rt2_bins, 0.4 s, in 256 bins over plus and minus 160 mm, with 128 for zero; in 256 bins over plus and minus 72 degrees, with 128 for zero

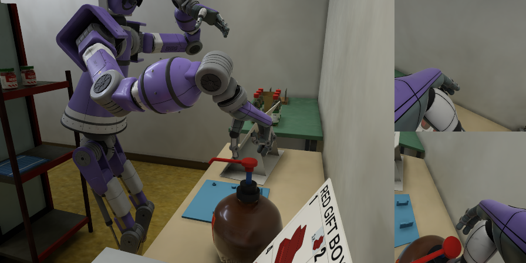R 514 -492 310, -2 4 -100, 89 46 0, 56, tips 15 11 124, 24 82 125, 6 82 125, -10 40 66. L 397 30 607, 15 -77 -63, -96 -27 11, 96, tips 15 12 123, 21 -106 124, 4 -106 125, -13 -107 122. Base. Camera 457 -1159 572, -10 95 -30, 100 10 -1

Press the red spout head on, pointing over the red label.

0 98 105 161 128 128 128 107 128 128 128 128 128 128 128 128 128 128 128 128 128 128 128 128 128 128 0 128 128 128 128 128 128 128 128 128 128 128 128 128 128 128
